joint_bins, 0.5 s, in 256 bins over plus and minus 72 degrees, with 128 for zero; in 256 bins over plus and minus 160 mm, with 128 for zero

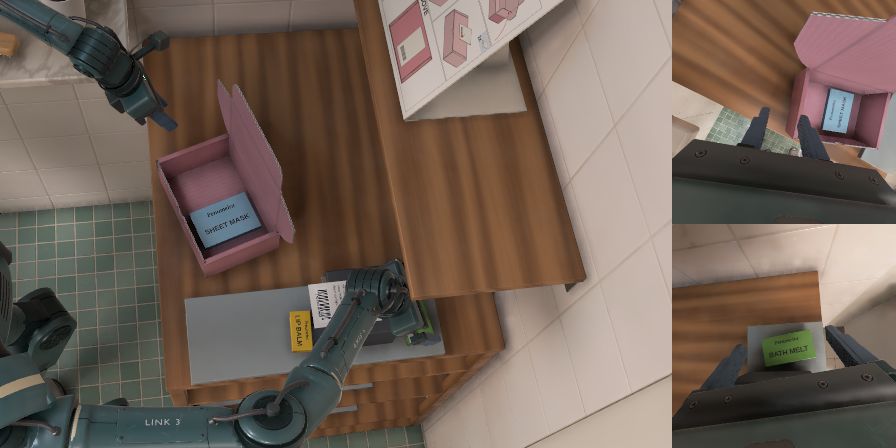R joints 87 38 -114 64 66 -45 65, 673 -344 845, 53 -19 -83, -33 -94 0, 110. L joints 93 51 -108 111 70 -54 57, 500 179 897, 38 -20 -90, -19 -97 14, 40. Torso joints 385. Base. Camera 176 -526 2156, 32 27 -91, 80 -59 11

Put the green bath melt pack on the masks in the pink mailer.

110 99 147 59 175 109 62 255 128 128 128 128 128 128 128 93 128 128 128 128
